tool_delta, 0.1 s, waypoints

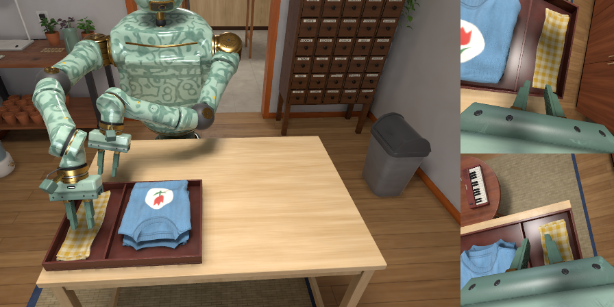R -362 614 515, 5 93 -37, -100 3 -6, 30. L -363 614 718, -16 91 -38, -98 -19 -3, 29. Base. Camera 1479, 1 60 80, 100 -2 0

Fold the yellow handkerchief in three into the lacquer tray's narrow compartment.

R498502495500501500503 L499499496499499500505 B500499500
